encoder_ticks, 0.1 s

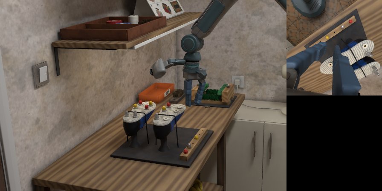R joints 15 36 106 7 36 43, 563 -127 1017, 6 6 -100, 90 44 8, 23. Torso joints 303. Camera 476 1542 1557, 16 -94 -29, -99 -15 -5
2221,2455,3251,2126,2459,2540,23,303

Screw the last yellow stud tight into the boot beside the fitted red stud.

2231,2498,3270,2127,2417,2213,23,303
